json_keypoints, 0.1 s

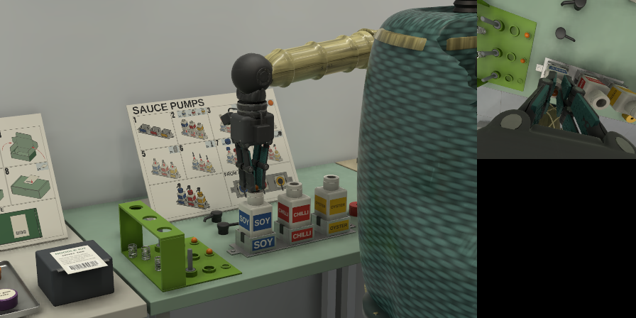R 549 97 153, 0 0 -100, 0 -100 0, 12. Camera -858 918 660, 84 -47 -27, -49 -87 -1
{"arm": {"points": [549.0, 96.5, 273.0, 549.2, 112.8, 153.0, 549.4, 80.7, 152.9]}}

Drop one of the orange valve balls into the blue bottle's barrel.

{"arm": {"points": [548.3, 96.6, 270.8, 548.5, 106.8, 150.8, 548.6, 86.8, 150.8]}}
